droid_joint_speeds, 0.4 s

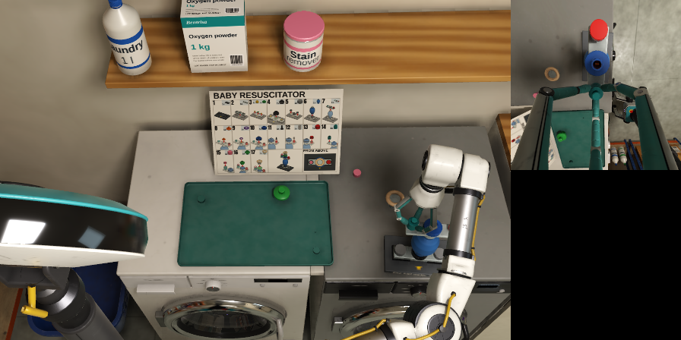R joints 86 75 -61 66 -102 110 19, 492 -612 230, 0 0 -100, -86 52 0, 23, tips 0 -17 198, 15 9 199, -16 9 200. Torso joints 365. Base. Camera -194 -260 1564, 54 5 -84, 4 -100 -4

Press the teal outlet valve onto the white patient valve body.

[-0.04, 0.01, -0.01, 0.01, 0.02, -0.04, 0.00, 0.96, 0.000, 0.000, 0.000, 0.000, 0.000, 0.000, 0.000, 0.000, 0.000, 0.000, 0.000, 0.000, 0.000]
